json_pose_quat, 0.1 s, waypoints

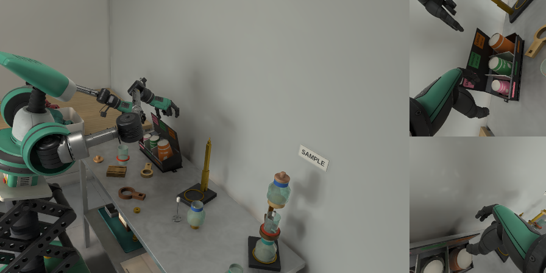R 677 -14 1036, 37 9 -92, 77 -59 25, 70, tips 15 4 125, 24 89 126, 7 89 125, -9 40 66, -21 39 59. L 605 196 927, 50 17 -85, -65 72 -24, 70, tips 15 -4 125, 24 -89 125, 6 -89 126, -10 -40 66, -22 -39 60. Base. Camera -205 -1459 1795, 55 70 -45, 81 -57 10
{"right": {"position": [0.677, -0.014, 1.036], "rotation": [0.046, 0.872, 0.449, 0.189], "gripper": 0.070, "thumb": [0.015, 0.004, 0.125], "index": [0.024, 0.089, 0.126], "middle": [0.007, 0.089, 0.125], "ring": [-0.009, 0.040, 0.066], "little": [-0.021, 0.039, 0.059]}, "left": {"position": [0.605, 0.196, 0.927], "rotation": [0.271, -0.375, 0.886, -0.022], "gripper": 0.070, "thumb": [0.015, -0.004, 0.125], "index": [0.024, -0.089, 0.125], "middle": [0.006, -0.089, 0.126], "ring": [-0.010, -0.040, 0.066], "little": [-0.022, -0.039, 0.060]}, "base": [0.000, 0.000, 0.000]}

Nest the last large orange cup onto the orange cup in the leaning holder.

{"done": true}
